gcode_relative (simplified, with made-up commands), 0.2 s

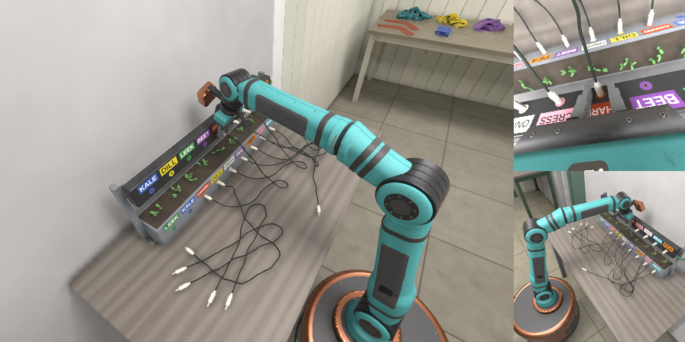R 801 85 236, 34 10 -93, -29 96 0, 28. Camera 128 497 833, 53 -45 -72, -66 -75 -2

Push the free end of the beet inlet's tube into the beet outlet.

G91 G1 X-2.8 Y-2.4 Z3.6 A0.4 B-0.1 C0.5 S28.3
